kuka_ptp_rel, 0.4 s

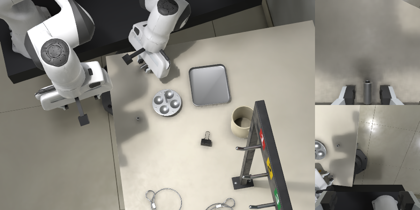R joints 9 -13 7 137 2 55 14, 504 -234 303, 0 0 -100, 0 -100 0, 80. L joints 35 34 17 155 -4 -30 -23, 297 -12 15, 12 -42 -90, -96 -28 0, 32. Camera 1198 -103 1648, -41 5 -91, 30 95 -9

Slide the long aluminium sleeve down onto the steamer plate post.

L: GRIP(4.4)
